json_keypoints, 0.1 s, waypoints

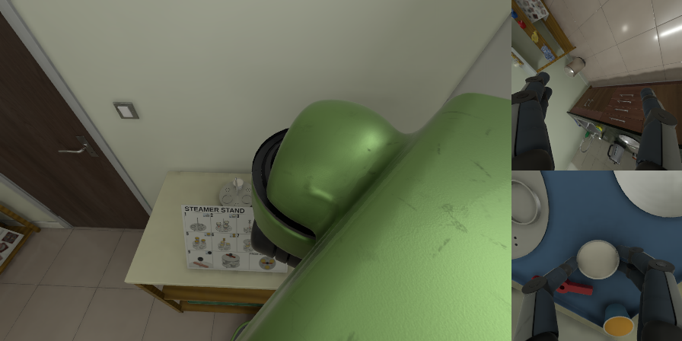R 87 -799 36, -13 4 -99, 33 94 0, 48, tips 0 -32 145, 12 34 147, -12 32 146. L 530 581 273, 50 31 -81, -87 19 -46, 126, tips 0 75 145, 12 -74 147, -12 -74 147. Base. Head -60 49. Camera 72 -69 976, 33 -57 -75, -87 -50 0
{"right": {"points": [102.7, -804.0, 155.0, 75.3, -830.9, 36.3, 98.0, -766.7, 36.1], "thumb": [0.0, -32.3, 145.1], "index": [11.5, 33.7, 146.8], "middle": [-11.5, 32.2, 146.4]}, "left": {"points": [470.9, 544.6, 371.0, 466.8, 595.3, 240.0, 593.8, 567.5, 306.8], "thumb": [0.0, 75.2, 145.4], "index": [11.5, -74.1, 146.5], "middle": [-11.5, -74.1, 146.5]}, "base": [0.0, 0.0, 0.000], "head": [-1.047, 0.854]}

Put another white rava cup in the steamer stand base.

{"right": {"points": [104.3, -803.1, 191.4, 79.4, -823.2, 72.7, 97.2, -772.8, 72.5], "thumb": [0.0, -22.4, 143.3], "index": [11.5, 23.7, 144.7], "middle": [-11.5, 24.0, 145.4]}, "left": {"points": [471.2, 545.1, 371.0, 467.1, 595.7, 240.0, 594.1, 567.9, 306.9]}, "base": [0.1, -0.1, 0.001], "head": [-1.039, 0.855]}
